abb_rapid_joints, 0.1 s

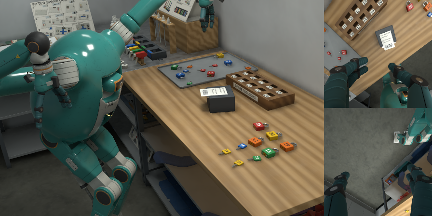R joints 127 146 -67 128 122 -115 -72, 203 -464 254, 0 0 -100, 0 100 0, 126, tips 0 -75 146, 12 74 147, -12 74 147. L joints 158 73 -104 83 -56 105 -50, 500 250 351, 0 0 -100, 0 -100 0, 46, tips 0 32 145, 12 -30 147, -12 -30 147. Torso joints 386. Base. Camera 1009 -1365 818, -38 81 -45, 92 39 -8
T_ROB_R: MoveAbsJ [126.8,145.5,-67.5,128.3,121.9,-115.4,-72.3], vmax, fine, tool0;
T_ROB_R: g_MoveTo 126.1;
T_ROB_R: Set_thumb [0.0,-74.9,145.6];
T_ROB_R: Set_index [11.5,73.7,146.7];
T_ROB_R: Set_middle [-11.5,73.6,146.7];
T_ROB_L: MoveAbsJ [158.0,72.9,-104.1,82.5,-55.6,104.8,-49.6], vmax, fine, tool0;
T_ROB_L: g_MoveTo 45.5;
T_ROB_L: Set_thumb [0.0,32.1,145.4];
T_ROB_L: Set_index [11.5,-30.5,147.0];
T_ROB_L: Set_middle [-11.5,-30.5,147.0];
Set_torso [386.1];
Set_base [0.0,0.0,0.0];

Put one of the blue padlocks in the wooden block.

T_ROB_R: MoveAbsJ [126.7,145.5,-67.4,128.4,122.0,-115.4,-72.2], vmax, fine, tool0;
T_ROB_L: MoveAbsJ [157.5,74.5,-105.1,83.5,-56.9,104.9,-46.9], vmax, fine, tool0;
T_ROB_L: g_MoveTo 45.6;
T_ROB_L: Set_thumb [0.0,32.1,145.9];
T_ROB_L: Set_index [11.5,-30.8,147.0];
T_ROB_L: Set_middle [-11.5,-30.8,147.0];
Set_base [0.0,0.2,0.0];
